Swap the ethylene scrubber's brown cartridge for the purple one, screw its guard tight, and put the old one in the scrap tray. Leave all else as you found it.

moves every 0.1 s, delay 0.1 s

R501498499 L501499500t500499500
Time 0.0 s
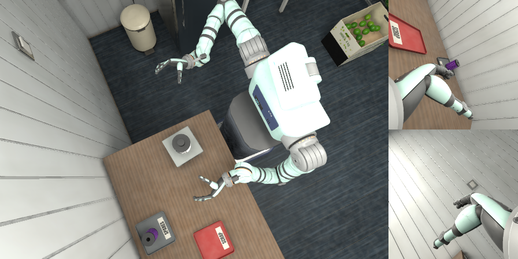C578 R471722352470483406412468534080t513490603i518589604m503590605e535736450 L501748238402486516520460590081t513510603i518411604m503411605e604793251

R495499498502498500500t500506501i500494501m500494500 L500499499499501499500i500501500
R484500497505496500500t500511501i500489501m500488500 L499498498497503498500t500488503i500508502m500504501e499498494
R472501495509494500500t500511501i500488501m500488500 L496499497494506496500t500497501i500502501m500503500e498497490
R462501492512491499500t500512500i500489500m500488500 L494499496492508494500i500501501m500504500e497495482
R458501490513490499500t500505500i500497500m500499500 L493499495491509494500e497491472
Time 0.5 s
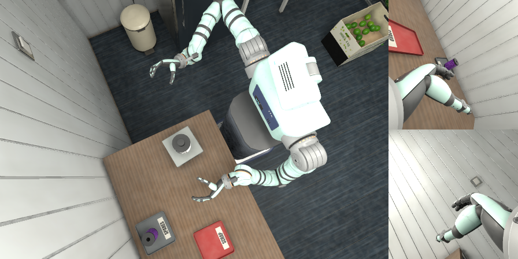C578 R461723350478492403409465523065t513500605i518577606m503578605e531732449 L500748238403492523524465591077t513504605i518415605m503413606e603792249

R459501489515491499500t501520499i500488500m500494500 L493498495490509494500e498487466
R464500487516492499500t500503500i500498500m500497500 L494498496490510493500
R469499486516492499500t500513499i500492499m500494499 L494498496490510492500
R475499484516493499500t500494500i500503500m500499500 L494497496490510493500
R481498482517494499500 L493496496490510493500
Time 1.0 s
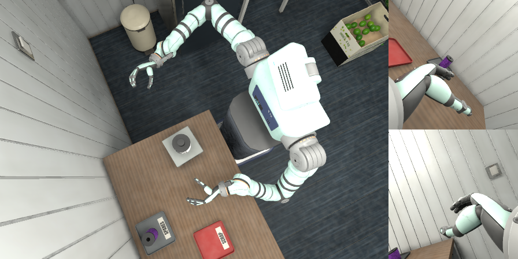C578 R441726343495520402407464497043t513514604i518568605m503571605e515732441 L495748236409511540537478590078t513506605i518416606m503415605e602785231

R487497480518494499500i500504500 L494495496490509493500
R492496479518495499500 L495495497490509493500
R498496478518496499500 L495495498490510493500
R504495477518497499500 L494494498491510493500
R509495475518498500500 L495493498490510493500
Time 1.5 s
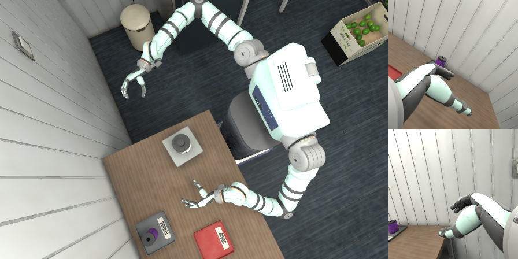C578 R436726331506551414407470476051t513507605i518572605m503572605e503717432 L491747235420532551551489585078t513506605i518416606m503415605e599773216

R513494474518498500500 L495492499490510493500
R519493472518499500500 L496491500490509493500
R524493471518500501500 L496490500490509493500
R529493470518501501500 L496489500490510493500
R532493469518502501500 L497489500490510493500
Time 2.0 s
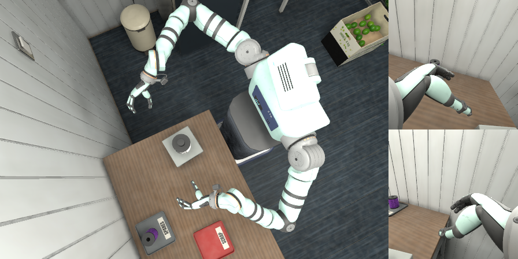C578 R445725317506577436408480466052t513507605i518572605m503572605e494709422 L488744235436552557565497576078t513506605i518416606m503415605e593758205

R535493469518502501500 L498487501490509493500
R536493469518501501500 L498486502490509493500
R536493469518501501500 L498485503490510493500
R536493469518502501500 L499484504489510493500
R536493468518502501500 L500482504489509493500
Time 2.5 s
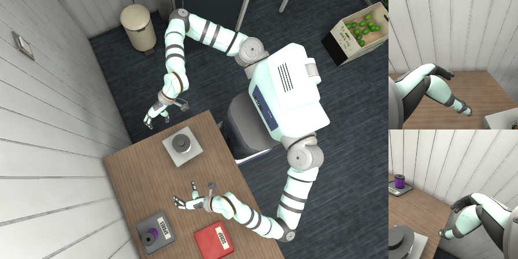C578 R464722300503594465407489464052t513507605i518572605m503572605e485699401 L487738236455571555578500563078t513506605i518416606m503415605e586743199

R536494468518502501500 L500481505490509493500
R534496470517502501500 L501481506490509493500
R532500472516501501500 L501483506491508494500
R524506480511501501500 L501486505493507496500
R513512491505500500500 L501489504495505497500
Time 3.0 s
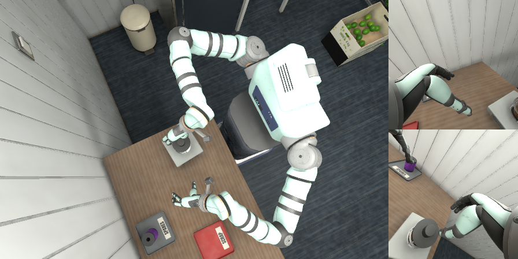C578 R482722284500600497406499465052t513507605i518572605m503572605e486683369 L487730238473585546587500549078t513506605i518416606m503415605e578729198

R505511499502500500500 L500493504497502498500
R501505502 L499496503
hold
hold
hold
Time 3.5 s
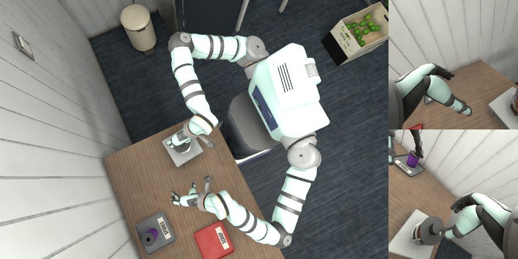C578 R484726283500600500406500466052t513507605i518572605m503572605e487682364 L487728238477587543588500547078t513506605i518416606m503415605e576726198

hold
L501498502
R501497503 L501497503
hold
hold
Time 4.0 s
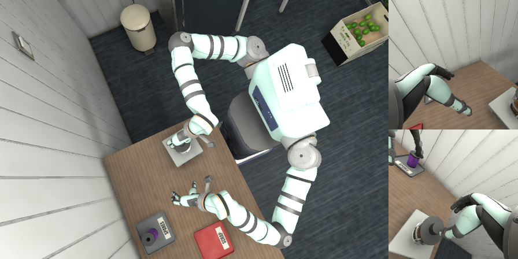C578 R484725283500600500406500466052t513507605i518572605m503572605e487682364 L487728238477587543588500547078t513506605i518416606m503415605e576726198

hold
R499503503
R498509504
R497516506
R496521508499500499500
R496523509
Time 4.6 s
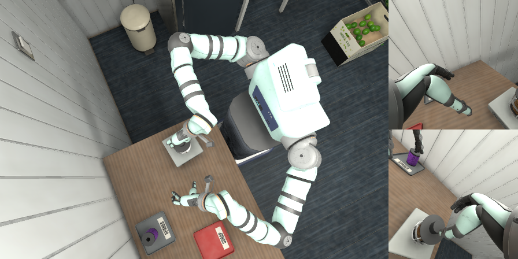C578 R483730284499600500406500466052t513507605i518572605m503572605e486684365 L488728238477587543588500547078t513506605i518416606m503415605e576726198

R497525508
R499524505
R500522502
R501517501
R501512501
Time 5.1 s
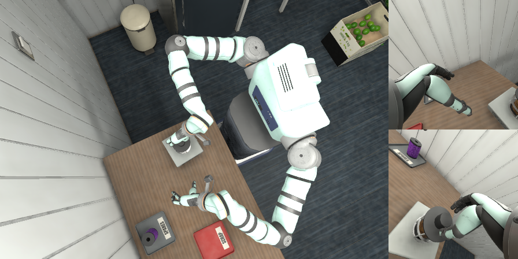C578 R482744287500600500406500466052t513507605i518572605m503572605e483692367 L487728238477587543588500547078t513506605i518416606m503415605e576726198

R501509501
R501509502500499500500
R501508502500497500500
R501511501500494499500t499500500
R501511501500488500500t499499500
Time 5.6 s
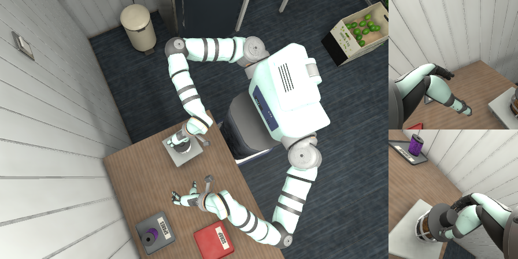C578 R482748287500600499407500464052t514508604i518572605m503572605e482695367 L488727238477587543588500547078t513506605i518416606m503415605e576726198

R500511502501481500500m500499501
R500512502501469499500i500499500
R501512502500457499500
R500512503500452500500t499498500m501498501
R500512503501451500500
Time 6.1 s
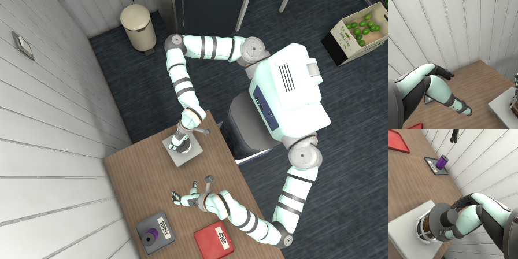C578 R482748286500600499434500425052t513509604i517572605m503573605e479705378 L488728238477587544588500547078t513506605i518416606m503415605e576726198

R500512503501451500500t498496501
R500512503500450500500i500497501m501496502e499531500
R499512503500451500500t498495501m501495502e499530489
R499512504500453500500t499494500m501494501
R499512504500463500500t499493500
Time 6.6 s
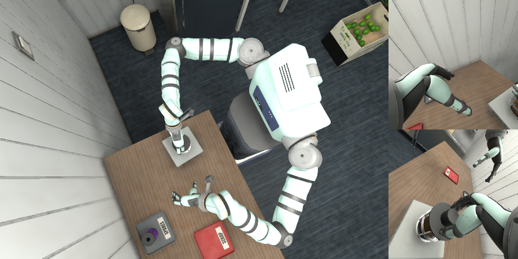C578 R482748286500600499521499402051t512510605i518572606m503574605e479717380 L488728238477587544588500547078t513506605i518416606m503415605e576726198

R498512504500476500500i500498500m501493501 L499499502
R497512504501488500500t500492501
Rt500492500i500498499m501493500
R497512505t500492500i500499499m501493500
Rt501491500i500501500m501492500
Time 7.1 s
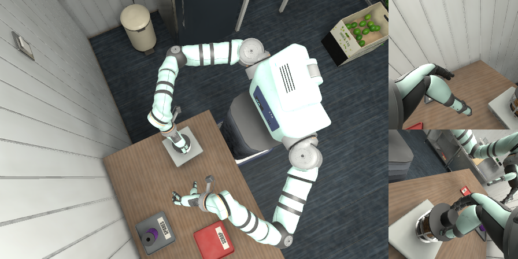C578 R483748286500600499558499418050t512509605i518570606m503574606e479720374 L488727238477587543588500547078t513506605i518416606m503415605e575726198

R497511505499500499500t501491500i500502500
R497506506495500496500
R496501504490500492500t502490500
R492501498491503493500m499502500
R490502491495506496500t502489499m499505500
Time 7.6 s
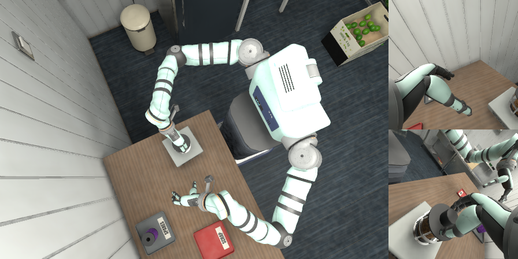C578 R482747286506599491557489418047t514509605i518571605m504566606e479723376 L488728238477587544588500547078t513506605i518416606m503415605e575726198

R492503482498509499500t499489499
R496504476498512500500t498491499
R504503475498512500500t497496499
R512503478499512499500t497502500
R519503486498513499500t500506500
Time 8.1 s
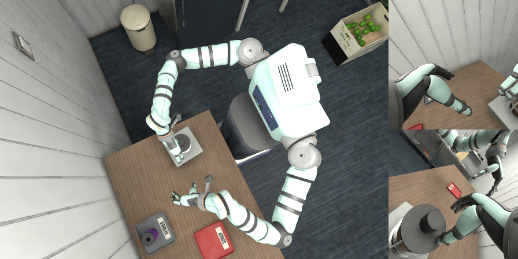C578 R480747275505599489540488409063t510495603i518571605m503571606e479723370 L487728239477587543588500547078t513506605i518416606m503415605e576726198

R524502494498513500500t504508501
R525502505498512499500t509509501
R522502515498512499500t513506501
R514502524498513499500t515500501
R505502529498514499500t512497500
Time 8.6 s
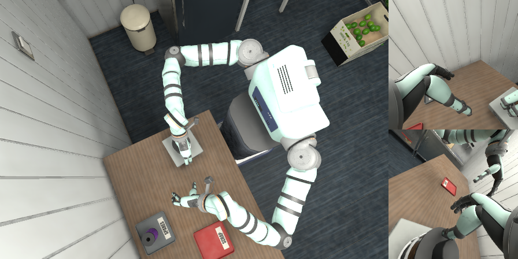C578 R491747275502599488519487403048t509510604i518571605m503571606e479719374 L488728238477587544588500547078t513506605i518416606m503415605e576726198

R494502527499513499500
R485503523499513499500t508496500
R478502516499513499500t505494501
R473502508500512500500t502492501
R472502499500512500500t498492501
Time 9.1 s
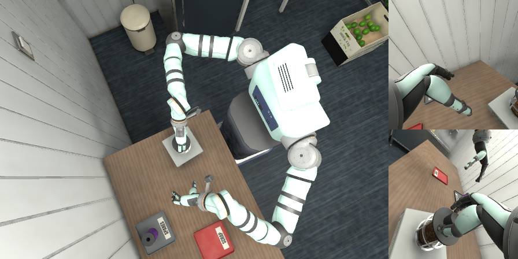C578 R484747286500599486494486401047t521511604i518571605m503571606e479717388 L488727238477587543588500547078t513506605i518416606m503415605e576726198

R474503490499513500500t497493501
R480503482499513500500t495495501
R488503478499512501500t494498501
R498503476499512501500t493502500
R507503477499513501500t495506500
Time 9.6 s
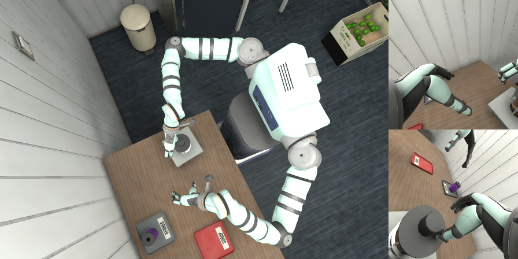C578 R473746278497599487472487405061t514498604i518571605m503571606e479715381 L487728239477587543588500547078t513506605i518416606m503415605e576726198

R516503483499513501500t499510501
R523502491498513500500t504511501
R527502502498513501500t510506501
R526502512498513501500t511501500
R518502521498513501500t510497500
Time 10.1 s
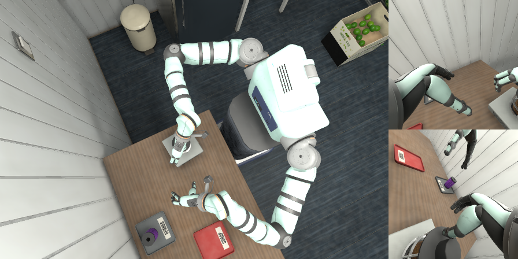C578 R482746273494599489451487414046t508512604i518571605m503571606e479711371 L487728238477587544588500547078t513506605i518416606m503415605e576726198

R509502527499513500500t509496500
R499502528499513500500t508494501
R490502526500513500500t506492501
R482502521500513500500t503490501
R476502515500512500500t499489500
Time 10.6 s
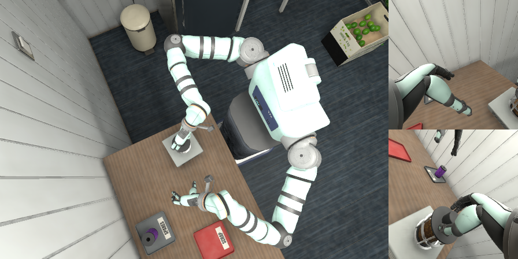C578 R483746286491599490431486428046t520513604i518571605m503571606e479707379 L488728238477587543588500547078t513506605i518416606m503415605e576726198

R473503507500512500500t496490500
R473503498500513501500t495492500
R478503489500513501500t493496500
R485503482500512501500t492500500
R495503478500512502500t495504500
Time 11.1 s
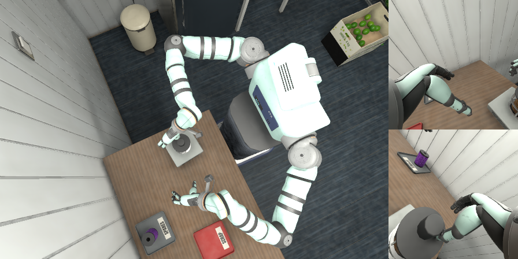C578 R470746285490599492417488446059t514499604i518571605m503571606e479706377 L488727239477587543588500547078t513506605i518416606m503415605e576726198

R504503477500513502500t499506500
R515502481499513502500t505505501
R525502487499513502500t510503501
R530502497500513501500t511497501
R529502508500513501500t509494501
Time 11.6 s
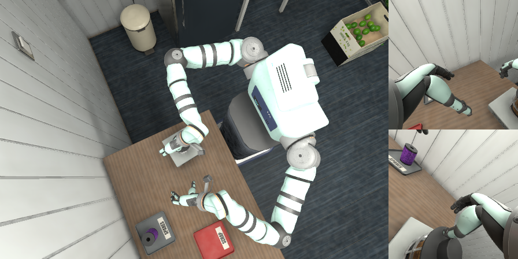C578 R475746277489599495407488467046t508512604i518571605m503571606e481701360 L487728238477587543588500547078t513506605i518416606m503415605e576726198

R522502518500513502500t508493501
R514502524500513501500t508492501
R506502524500511500500t507491500
R501502521500509500500t503490500
R499500512501506497500t500490500
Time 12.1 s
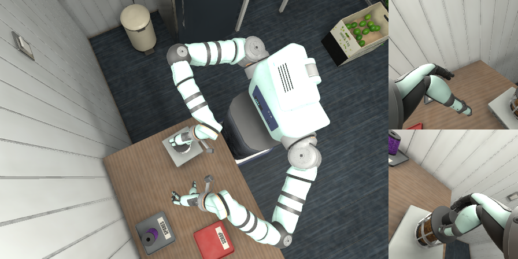C578 R483746286487599497402487488048t519511605i518571605m503571606e484692358 L487728238477587543588500547078t513506605i518416606m503415605e576726198

R499497503502502493500t497490500
R500496498501500491500t496492499
R501495496500500492500t495501500
R501497498500500495500t496505500
R501498500
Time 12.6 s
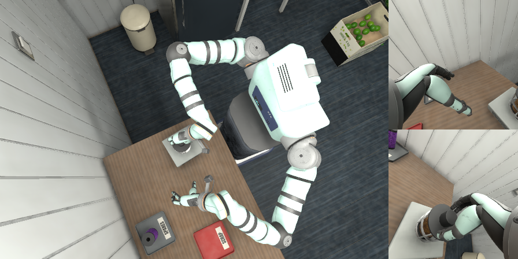C578 R483745287500600500400500491056t515502604i518571605m503571606e484691360 L487728238477587543588500547078t513506605i518416606m503415605e576726198

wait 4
R500499501
R500500502
hold
hold
hold
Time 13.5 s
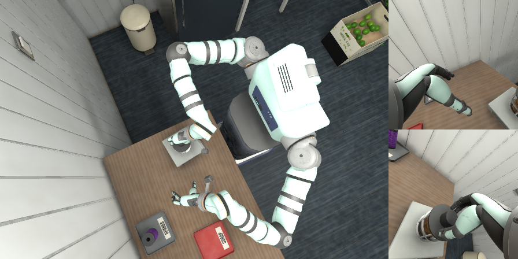C578 R483745287501600500400501491052t513506605i518571605m503571606e484692360 L488728238477587543588500547078t513506605i518416606m503415605e576726198

R500499501t500505500i500494500m500494500
Rt500511500i500489500m500488500
R501499501500499500500t500512500i500488500m500487500
R501499501t500511500i500488500m500489500
R500499501500499500500t500509500i500495500
Rt500503499m500498499
